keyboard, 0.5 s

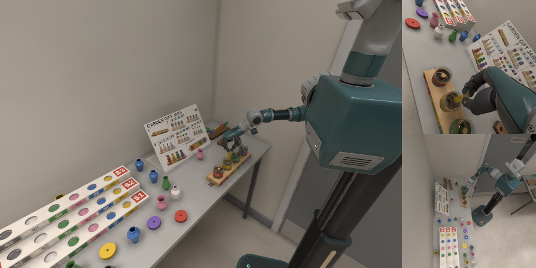R 176 620 851, -1 100 -1, -100 0 3, 5, tips 15 36 124, 24 56 125, 6 58 125, -10 43 56, -22 42 51. Base. Camera 780, 2 53 85, 100 -3 0

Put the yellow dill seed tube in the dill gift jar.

> f16 s1 i1 j1 x5
